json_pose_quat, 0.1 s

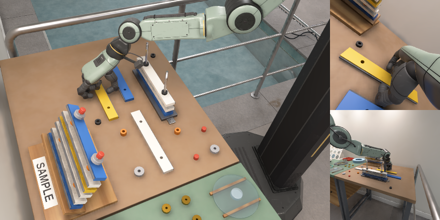R 732 -86 -3, 0 0 -100, 97 24 0, 28, tips 22 23 129, 22 88 129, 8 53 89, -13 48 80. Base. Camera 733 692 812, -20 -63 -75, -98 20 9
{"arm": {"position": [0.732, -0.086, -0.003], "rotation": [0.000, 0.617, 0.787, 0.001], "gripper": 0.028, "thumb": [0.022, 0.023, 0.129], "index": [0.022, 0.088, 0.129], "middle": [0.008, 0.053, 0.089], "ring": [-0.013, 0.048, 0.080]}, "base": [0.000, 0.000, 0.000]}

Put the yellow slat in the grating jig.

{"arm": {"position": [0.731, -0.086, -0.005], "rotation": [0.000, 0.617, 0.787, 0.000], "thumb": [0.023, 0.024, 0.129], "index": [0.022, 0.089, 0.130], "ring": [-0.013, 0.049, 0.079]}}
